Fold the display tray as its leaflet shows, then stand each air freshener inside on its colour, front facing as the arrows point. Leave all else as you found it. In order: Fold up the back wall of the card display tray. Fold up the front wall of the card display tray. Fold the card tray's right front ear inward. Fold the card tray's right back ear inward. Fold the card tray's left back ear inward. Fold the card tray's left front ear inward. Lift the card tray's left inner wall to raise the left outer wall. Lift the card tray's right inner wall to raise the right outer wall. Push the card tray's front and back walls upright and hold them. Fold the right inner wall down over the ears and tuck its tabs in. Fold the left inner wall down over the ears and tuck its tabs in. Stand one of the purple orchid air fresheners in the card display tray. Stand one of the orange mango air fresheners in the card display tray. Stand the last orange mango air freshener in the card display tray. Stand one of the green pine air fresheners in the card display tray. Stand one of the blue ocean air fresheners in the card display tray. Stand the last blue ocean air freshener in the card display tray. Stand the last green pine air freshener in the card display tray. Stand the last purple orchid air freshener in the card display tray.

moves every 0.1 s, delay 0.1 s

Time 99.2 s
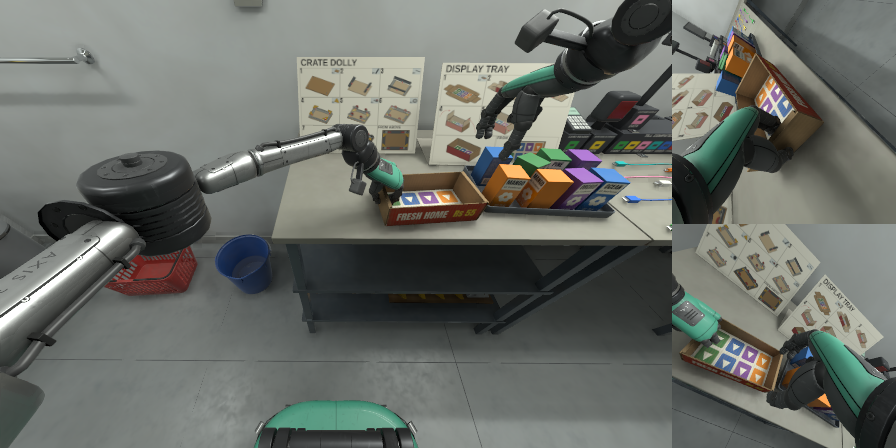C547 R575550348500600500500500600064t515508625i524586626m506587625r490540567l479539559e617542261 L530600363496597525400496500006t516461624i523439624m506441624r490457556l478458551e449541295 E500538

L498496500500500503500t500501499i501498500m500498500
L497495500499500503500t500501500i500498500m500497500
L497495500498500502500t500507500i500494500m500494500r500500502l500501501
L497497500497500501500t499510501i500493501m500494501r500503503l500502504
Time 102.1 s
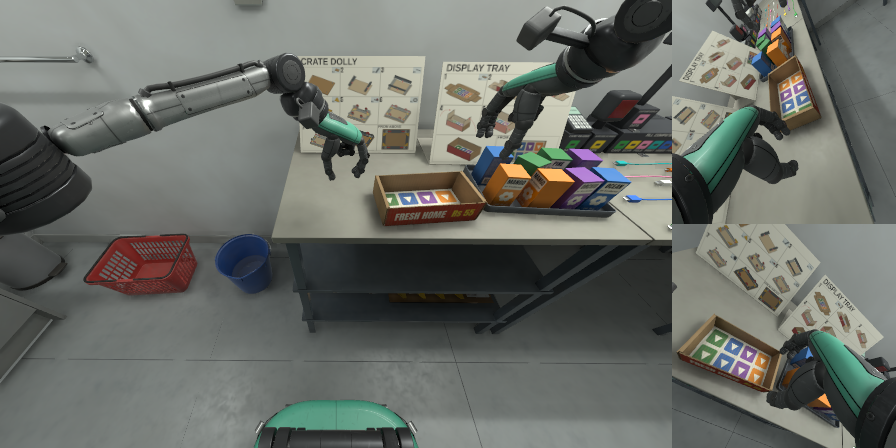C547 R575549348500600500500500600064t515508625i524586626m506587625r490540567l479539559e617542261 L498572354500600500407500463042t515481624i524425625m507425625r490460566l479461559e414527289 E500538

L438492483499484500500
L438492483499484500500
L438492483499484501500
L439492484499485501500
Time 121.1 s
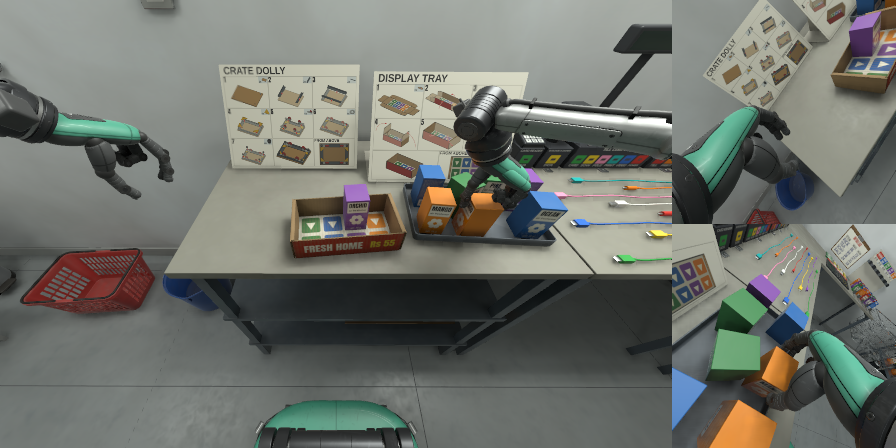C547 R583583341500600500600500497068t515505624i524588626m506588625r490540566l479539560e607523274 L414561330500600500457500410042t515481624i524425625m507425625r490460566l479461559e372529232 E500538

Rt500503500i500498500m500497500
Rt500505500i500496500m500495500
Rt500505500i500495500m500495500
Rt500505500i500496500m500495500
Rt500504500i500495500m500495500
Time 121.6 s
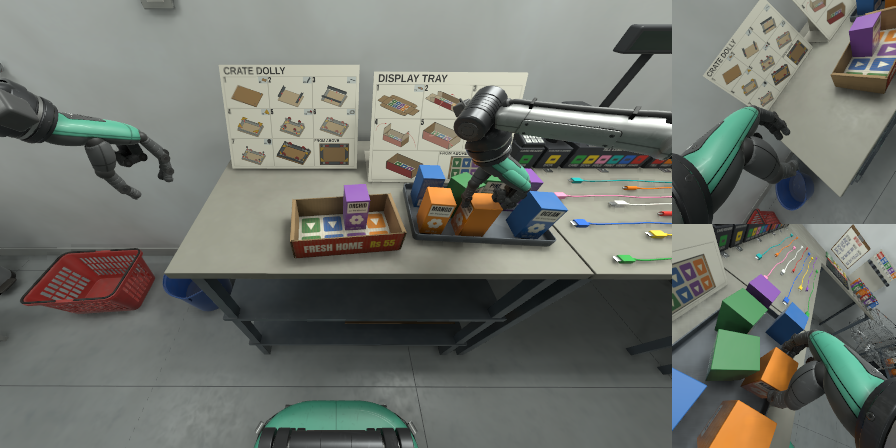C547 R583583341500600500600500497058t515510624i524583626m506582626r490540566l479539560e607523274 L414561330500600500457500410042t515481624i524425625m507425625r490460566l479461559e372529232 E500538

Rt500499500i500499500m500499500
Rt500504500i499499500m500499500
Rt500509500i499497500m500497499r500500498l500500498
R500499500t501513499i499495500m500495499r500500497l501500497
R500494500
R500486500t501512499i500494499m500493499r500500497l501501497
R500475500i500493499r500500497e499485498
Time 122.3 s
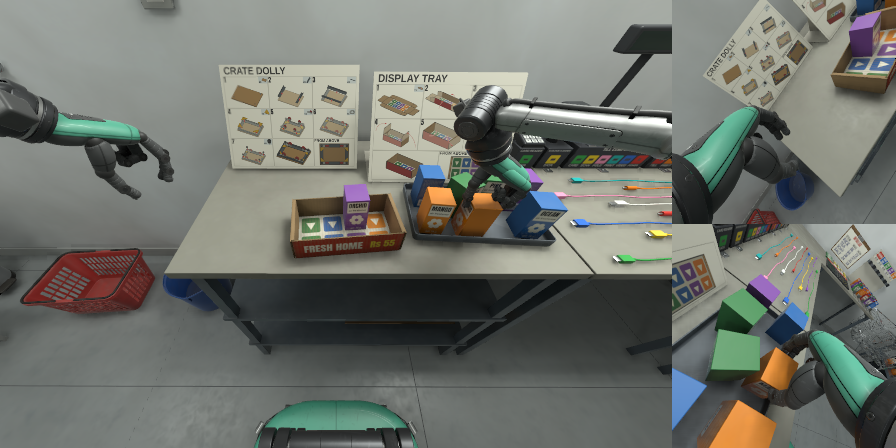C547 R583581341500600500600500497055t515512624i524583626m506582625r491540563l479539557e607522274 L414561330500600500457500410042t515481624i524425625m507425625r490460566l479461559e372529232 E500538

R500466499t500511499l500500498e497473497
R500459500r499500497l500500498e495469495
R500457500e494468494
R500458500t500512499r500501497l500501498e493474496
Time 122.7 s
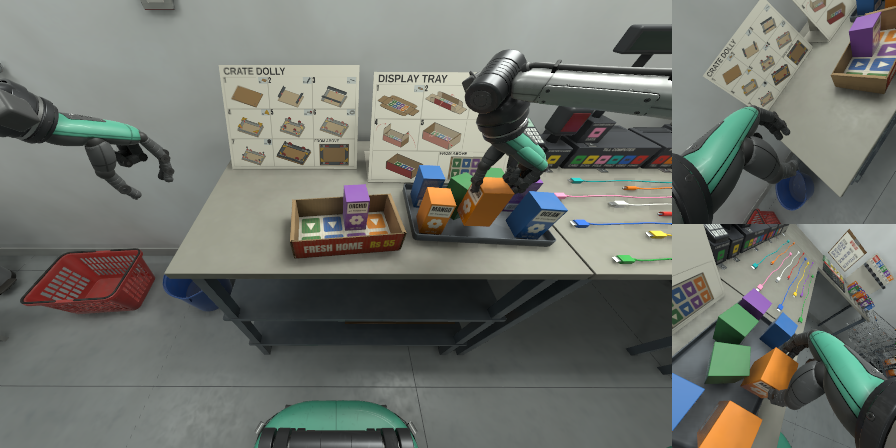C547 R583567341500600500600500497055t515512624i524582625m507581625r490540559l479540554e605511272 L414561330500600500457500410042t515481624i524425625m507425625r490460566l479461559e372529233 E500538

R499460500e493474494
R500475500e495483496
Rr499501499l500501498
hold
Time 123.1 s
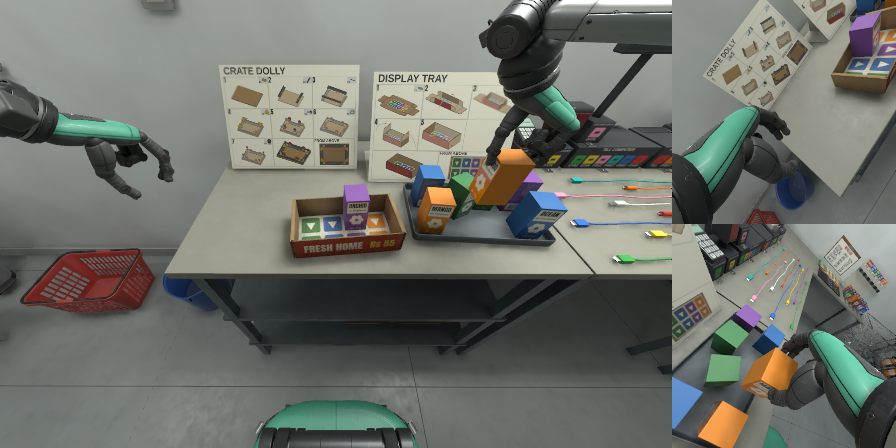C547 R583554341500600500600500497055t515512624i524582625m507581625r490541557l479541552e603504271 L414561330500600500457500410042t515481624i524425625m507425625r490460566l479461559e373529233 E500538

hold
Rt501512499r500501499
hold
R491498500500493500500
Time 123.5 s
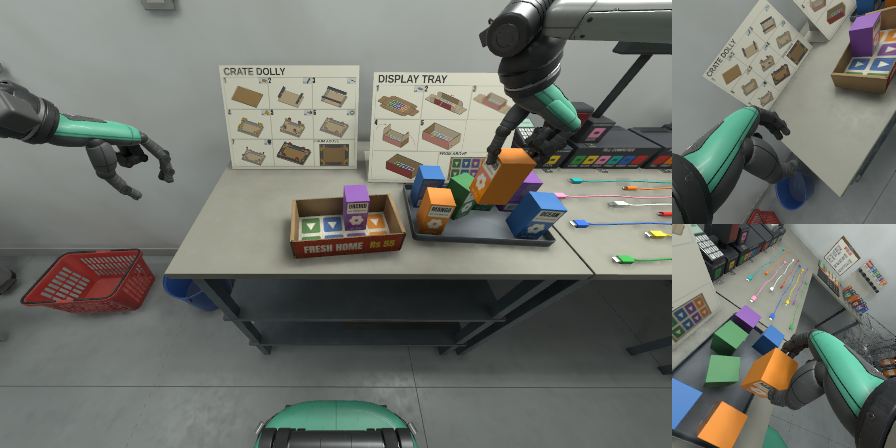C547 R583555341500600500600500497055t515512624i524582625m507581625r490542556l478542551e603504271 L414561330500600500457500410042t515481624i524425625m507425625r490460566l479461559e372529232 E500538

R476496503500480500500
R465495506500469500500
R461495506500466500500
R460495506500466501500e498495499
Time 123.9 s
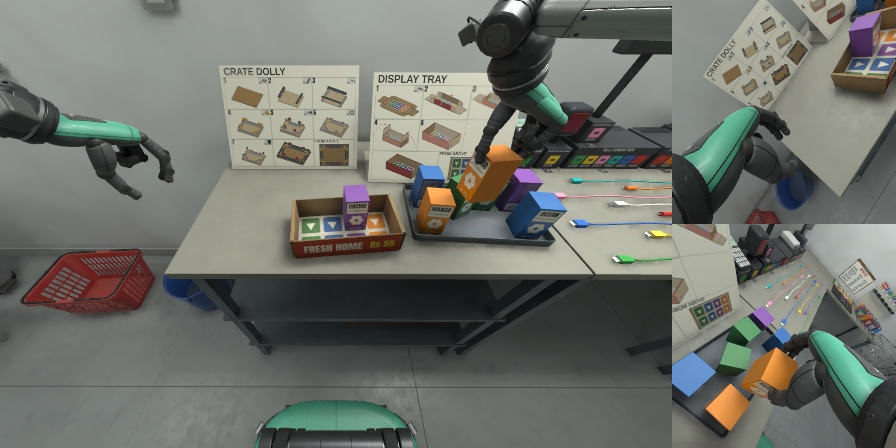C547 R573553343501600499596499527055t515512624i524582625m507581625r490542556l478542551e603503271 L414561330500600500457500410042t515481624i524425625m507425625r490460566l479461559e372529233 E500538

R461496506500466501500e498495499
R461497506500466501500e499497499
R461499507501466501500e499499500
R461500507501466501500
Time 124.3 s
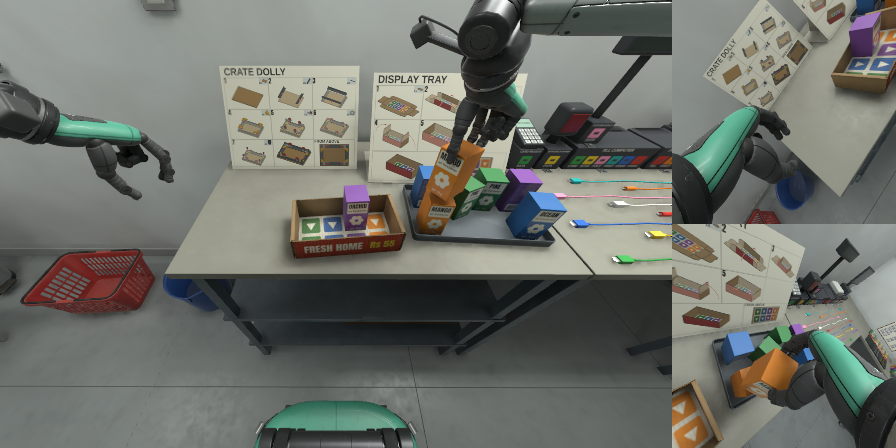C547 R556552345500600499572500569055t515512624i524582625m507581625r490542556l478542551e602501271 L414561330500600500457500410042t515481624i524425625m507425625r490460566l479461559e372529233 E500538

R461501507500466501500
R461503506500466501500
R462505506500466501500
R464504506500468501500e497504505
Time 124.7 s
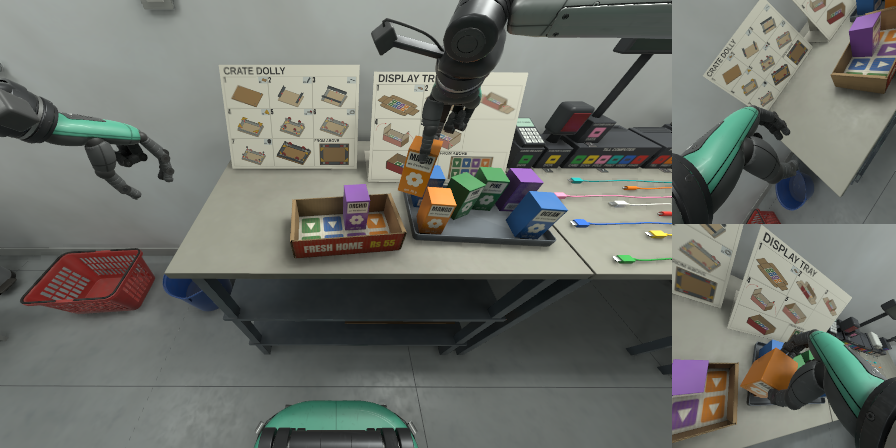C547 R540553348501600499531500595055t515512624i524582625m507581625r490542556l478542551e601503273 L414561330500600500457500410042t515481624i524425625m507425625r490460566l479461559e372529232 E500538

R468504506500472501500
R476502504501479501500
R485502502500486501500
R493501501500493501500
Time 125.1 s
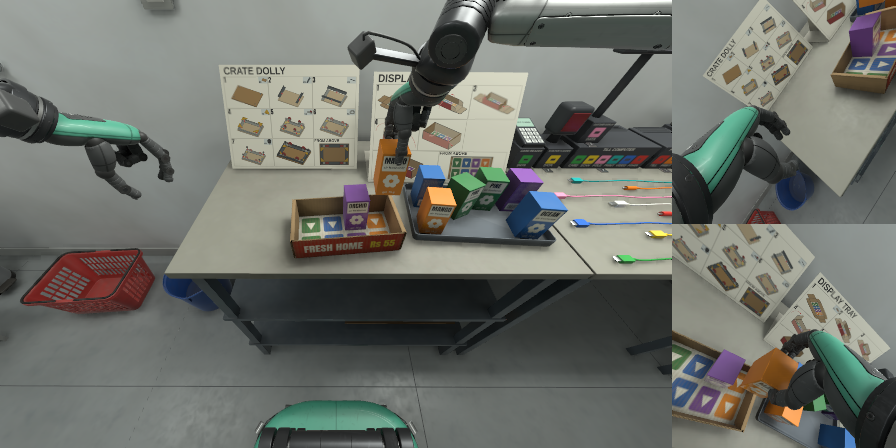C547 R528555350501600500495500600055t515512624i524582625m507581625r490542556l478542551e599505275 L414561330500600500457500410042t515481624i524425625m507425625r490460566l479461559e373529232 E500538

hold
hold
R500499500
hold
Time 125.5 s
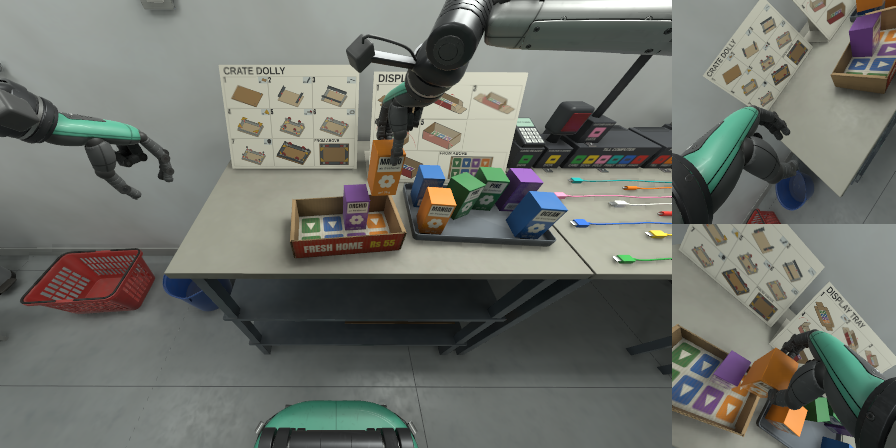C547 R527555350500600500491500600055t515512624i524582625m507581625r490542556l478542551e599505276 L414561330500600500457500410042t515481624i524425625m507425625r490460566l479461559e372529232 E500538

R501501500500499500500
R503505500500498500500
R504510500500497500500
R503514500
R500518500
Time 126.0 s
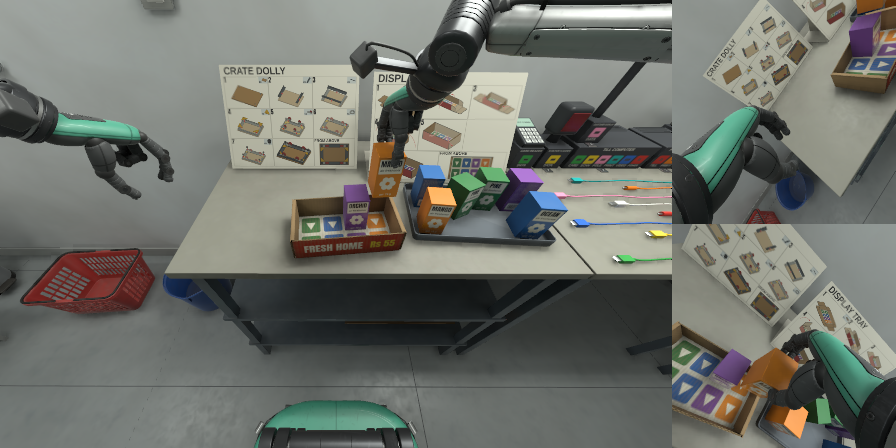C547 R528558350500600500488500599055t515512624i524582625m507581625r490542556l478542551e600507276 L414561330500600500457500410042t515481624i524425625m507425625r490460566l479461559e372529232 E500538

R497522499
R497524499e499505503
R498523500e499505503
R500523501e498506504
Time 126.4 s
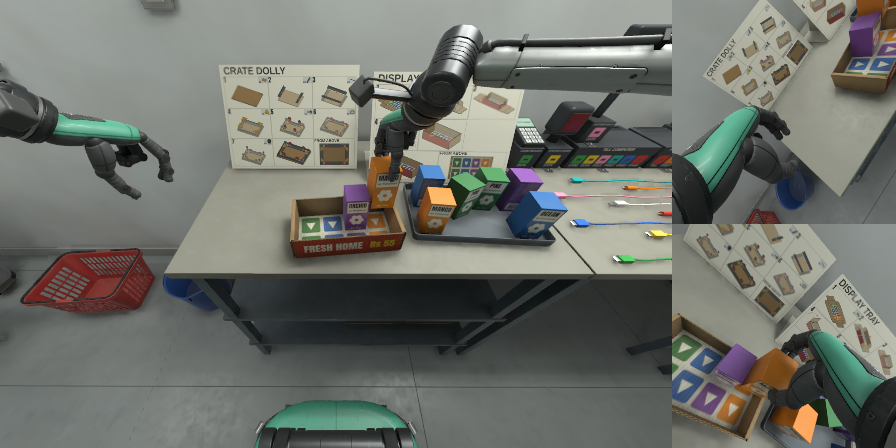C547 R527567350500600500488500599055t515512624i524582625m507581625r490542556l478542551e600510277 L414561330500600500457500410042t515481624i524425625m507425625r490460566l479461559e373529232 E500538

R500526501
R500527501
R500526502
R500521502
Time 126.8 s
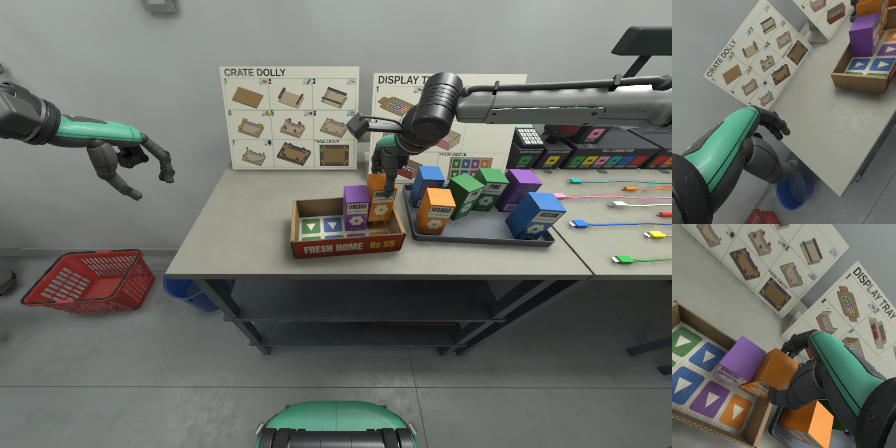C547 R527578351500600500488501599055t515512624i524582625m507581625r490542556l478542551e599514279 L414562330500600500457500410042t515481624i524425625m507425625r490460566l479461559e372529233 E500538

R500514500
R500508499t500506500i500497500m500497500
Rt500501500i500501500m500500501
Rt500499500m500501500
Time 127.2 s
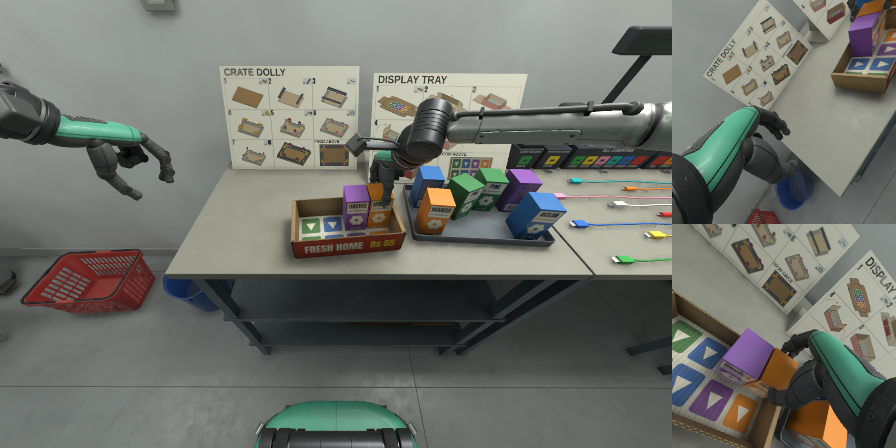C547 R526583352500600500488500599056t515511625i524582625m507582626r490542556l478542551e599516280 L414561330500600500457500410042t515481624i524425625m507425625r490460566l479461559e373529233 E500538

Rt500498500i500502500m500502500
Rt500498500i500502500m500502499
R500500500t500498500i500503500m500503500
Rt500496500i500504500m500504500r500500503l500499503
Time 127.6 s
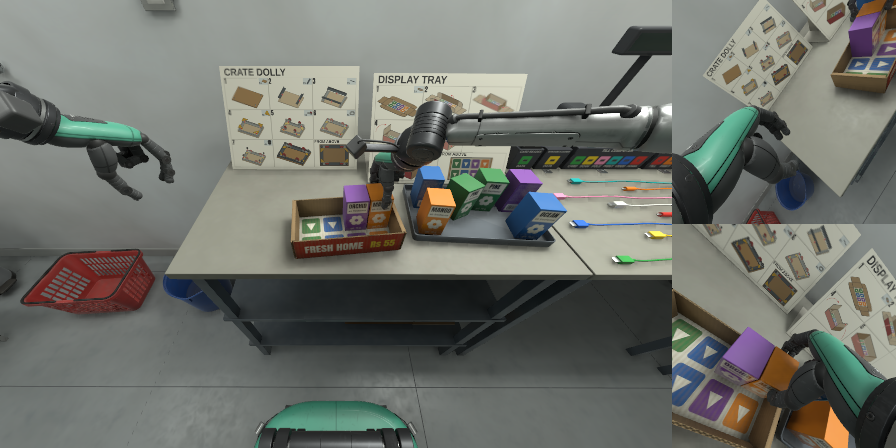C547 R527584351500600500488500599061t515509624i524584625m507584625r490542556l478542551e599516280 L414562330500600500457500410042t515481624i524425625m507425625r490460566l479461559e372529232 E500538

Rt500497500r500499504
Rr500497504l501498506
Rr500499505l500499504
R500490500l500500503
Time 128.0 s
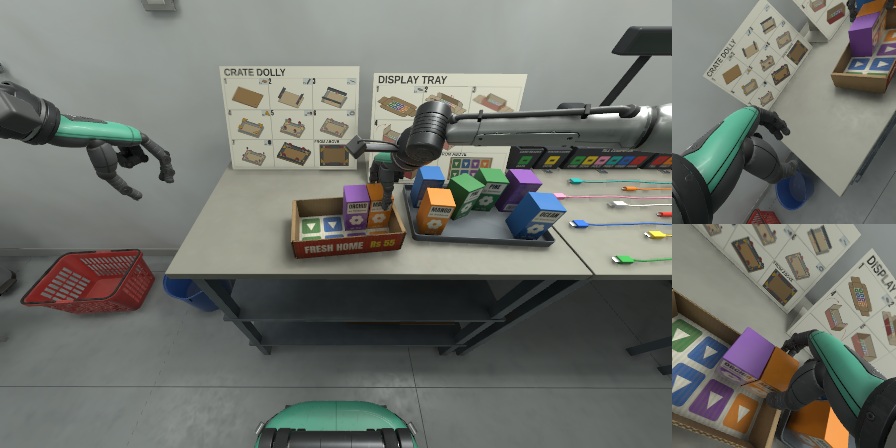C547 R527584352500600500488500599067t515506625i524588625m507588626r490540560l478540555e599516280 L414562330500600500457500410042t515481624i524425625m507425625r490460566l479461559e372529233 E500538

R500473500r500500504l500500502e502488496
R505463499501495501500t500502500i499498500m500499500r500500503l501499503e506485490
R512467498500487501500t500506500i499496500m499497499r500500501l501499501
R520478498500478501500t500501500i500499500m500499500r500500501l501500501
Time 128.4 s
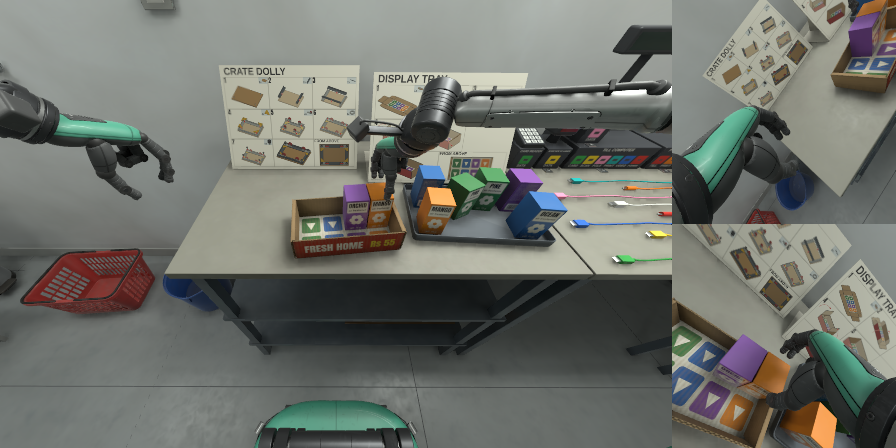C547 R528574351500600500483500599066t515507625i524587625m507587626r490540565l478539559e602512276 L414561330500600500457500410042t515481624i524425625m507425625r490460566l479461559e373529232 E500538

R526488498500471500500t500505500i500497500m500497500
R529494497500468500500t500499500i501500500m500499500r500500501l500500501
R529497497500466500500i500500501
R529499497500466500500i500501500m500501500
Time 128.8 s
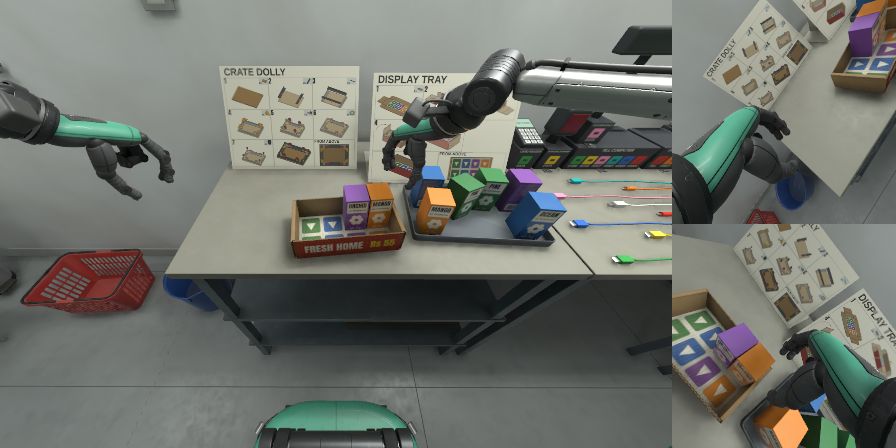C547 R538569350500600500446500584060t515510625i524584625m506584625r490540566l479539559e611518268 L414561330500600500457500410042t515481624i524425625m507425625r490460566l479461559e372529233 E500538

R529501497500466501500
R530503497500465501500
R530505497500465500500e500511502
R527506497501468500500e497507505
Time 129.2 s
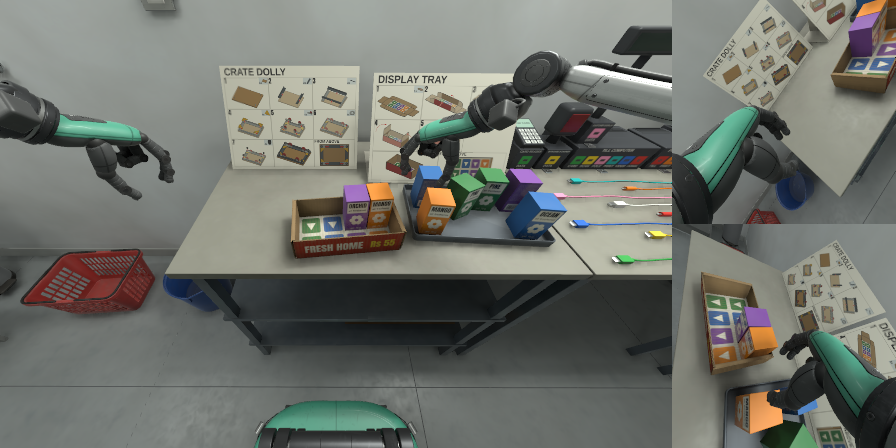C547 R551570349499600500413499549062t515508625i524585625m506585625r490540566l479539560e613524267 L414561330500600500457500410042t515481624i524425625m507425625r490460566l479461559e372530233 E500538

R523505497501472500500e495506507
R517503497500478500500e494504508
R511503498500486500500
R506502499500492500500
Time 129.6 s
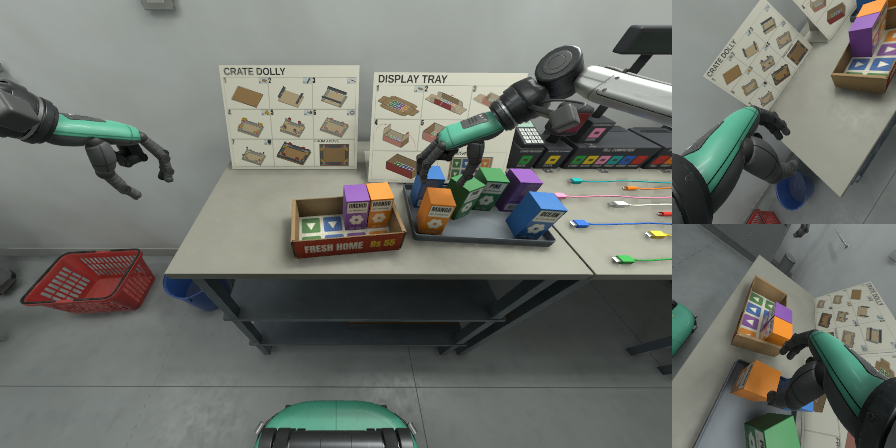C547 R559571348499600500401499515062t515508625i524585625m506585625r490540566l479539560e612525270 L414561330500600500457500410042t515481624i524425625m507425625r490460566l479461559e372529233 E500538

R502500500
hold
R500500500
hold
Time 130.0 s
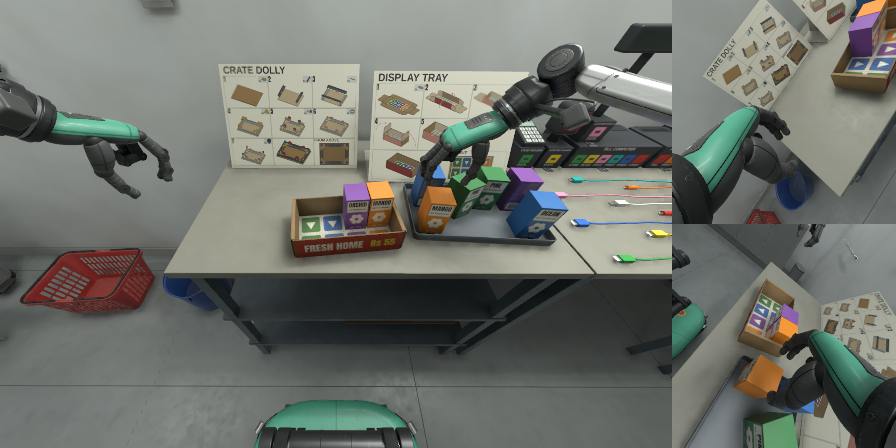C547 R560571348499600500401499510062t515508625i524585625m506585625r490540566l479539560e611525270 L414561330500600500457500410042t515481624i524425625m507425625r490460566l479461559e372529232 E500538

R500505498500501499500
R501513495
R501518494500500499500
R501518496
